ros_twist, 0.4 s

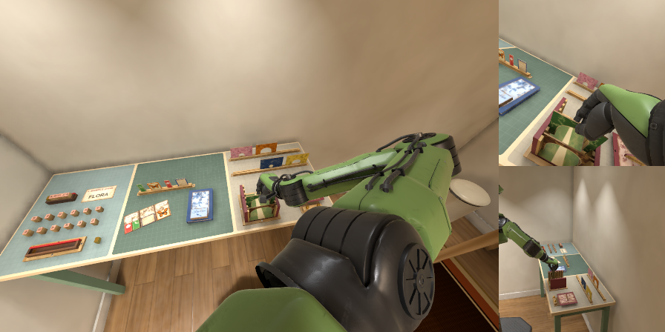R 345 -342 154, 16 13 -98, 85 -52 7, 0, tips 15 39 124, 24 52 125, 6 52 125, -10 43 56. Base. Head -43 49. Camera 107 -53 748, 48 -45 -76, -68 -73 0

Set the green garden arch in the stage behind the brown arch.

twist: {linear: {x: 0.000, y: -0.001, z: -0.112}, angular: {x: 0.00, y: 0.00, z: 0.00}}
gripper: {position: 0.000}
thumb: {thumb_x: 0.000, thumb_y: 0.000, thumb_z: 0.000}
index: {index_x: 0.000, index_y: 0.000, index_z: 0.000}
middle: {middle_x: 0.000, middle_y: 0.000, middle_z: 0.000}
ring: {ring_x: 0.000, ring_y: 0.000, ring_z: 0.000}
cmd_vel: {linear: {x: 0.000, y: 0.000}, angular: {z: 0.000}}
head: {pan: 0.00, tilt: 0.00}
